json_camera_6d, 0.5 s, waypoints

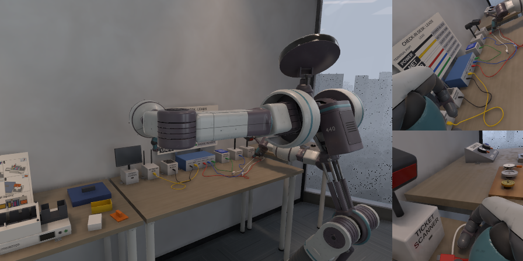R 504 223 2116, -43 68 59, 74 -12 67, 9, tips 24 37 133, 26 79 135, 9 54 93. L -191 98 1311, 0 93 36, -30 34 -89, 9, tips 24 -38 133, 26 -80 135, 9 -54 93. Base. Camera 1425, 0 -98 -18
{"right": {"position": [0.504, 0.223, 2.116], "rotation": [-0.527, -0.719, 0.453, 0.736, -0.119, 0.667], "gripper": 0.009, "thumb": [0.024, 0.037, 0.133], "index": [0.026, 0.079, 0.135], "middle": [0.009, 0.054, 0.093]}, "left": {"position": [-0.191, 0.098, 1.311], "rotation": [0.954, 0.108, -0.280, -0.301, 0.339, -0.892], "gripper": 0.009, "thumb": [0.024, -0.038, 0.133], "index": [0.026, -0.080, 0.135], "middle": [0.009, -0.054, 0.093]}, "base": [0.000, 0.000, 0.000]}

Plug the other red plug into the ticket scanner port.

{"right": {"position": [0.503, 0.244, 2.121], "rotation": [-0.527, -0.720, 0.452, 0.736, -0.120, 0.666], "gripper": 0.009, "thumb": [0.024, 0.037, 0.133], "index": [0.026, 0.078, 0.135], "middle": [0.009, 0.054, 0.093]}, "left": {"position": [-0.191, 0.098, 1.311], "rotation": [0.954, 0.108, -0.280, -0.301, 0.339, -0.892], "gripper": 0.009, "thumb": [0.024, -0.037, 0.133], "index": [0.026, -0.080, 0.135], "middle": [0.009, -0.054, 0.093]}, "base": [0.000, 0.000, 0.000]}
